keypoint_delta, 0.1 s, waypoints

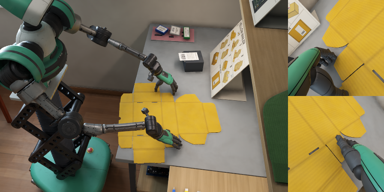R 63 1185 885, -25 97 1, 90 23 37, 28, tips 55 104 75, 27 141 100, 4 153 103, -18 145 97, -39 121 88. L 107 1182 1258, -9 99 7, -99 -10 13, 85, tips 15 1 125, 23 -100 125, 4 -98 125, -12 -95 122, -28 -96 107. Base. Camera 2000, -1 70 72, 100 1 0

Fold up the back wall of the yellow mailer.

R507507500499499500490498497t501499500i501503496m501493507r500500500l500502498 L508509499498496501483502503t500500500i499508501m501507501r500500500l500500500 B498500500
